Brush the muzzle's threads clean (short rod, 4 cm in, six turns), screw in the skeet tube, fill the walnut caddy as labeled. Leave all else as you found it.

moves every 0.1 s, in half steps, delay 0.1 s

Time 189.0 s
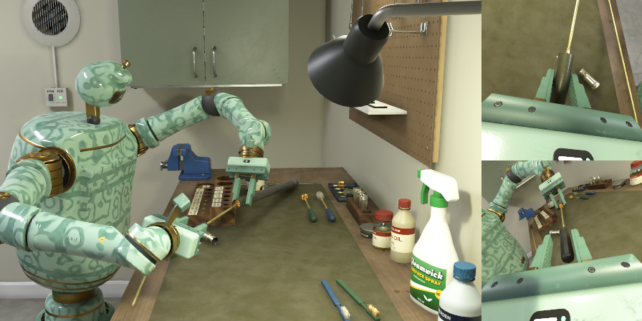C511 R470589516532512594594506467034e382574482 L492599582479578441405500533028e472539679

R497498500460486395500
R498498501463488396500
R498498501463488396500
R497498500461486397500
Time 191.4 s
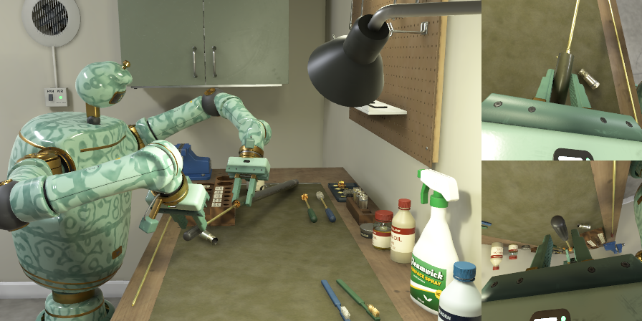C511 R470590515518582555405500532034e389566483 L492599582479578441405500533028e472539679

R497498500479500508500
R498498501491500502466
R496500501500500500500
hold
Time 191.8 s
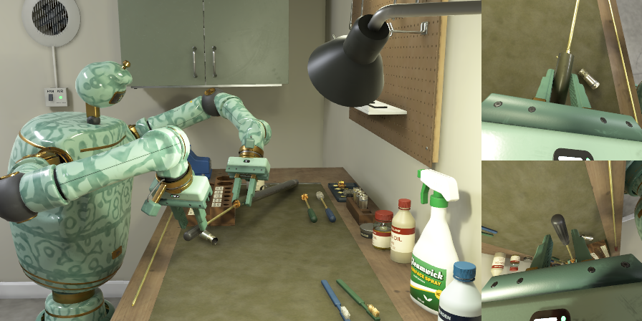C511 R470590514517585549405500532005e391564484 L492599582479578441405500533028e472539679

hold
R498498501
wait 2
R498498501500500500534
hold
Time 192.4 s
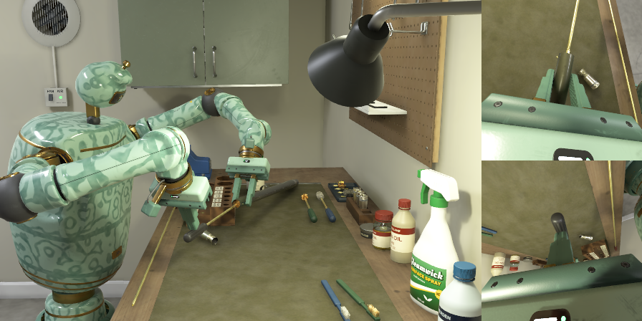C511 R470590514517585550405500532012e391564484 L492599582479578441405500533028e472539679

hold
hold
R497498500508500497500
R497500500521500492500
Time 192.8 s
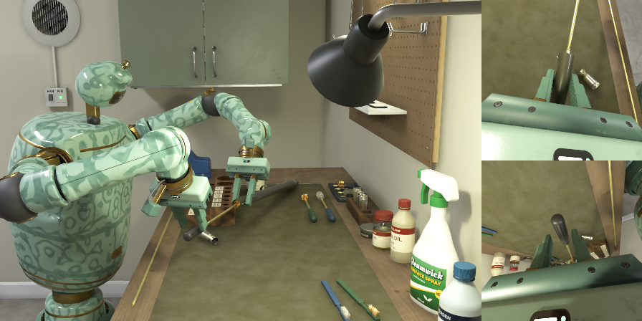C511 R470590515517584551405500532034e391565484 L492599582479578441405500533028e472539679

R497502500536500485500
R497502502546500481500
R498502501552500479500
R497502500555500479500
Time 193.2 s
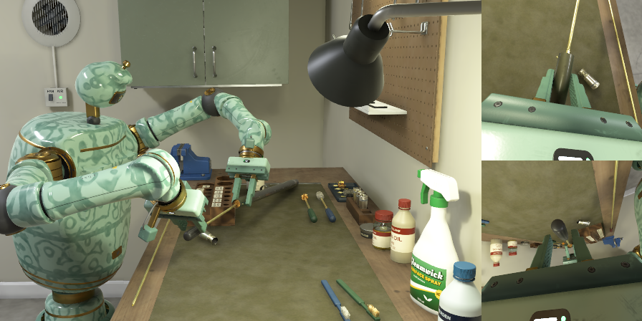C511 R470591515525561575405500532034e385572482 L492599582479578441405500533028e472539679

R497502500556500478500
R497502500556500478500
R498500501550500480500
R498500501542500483500
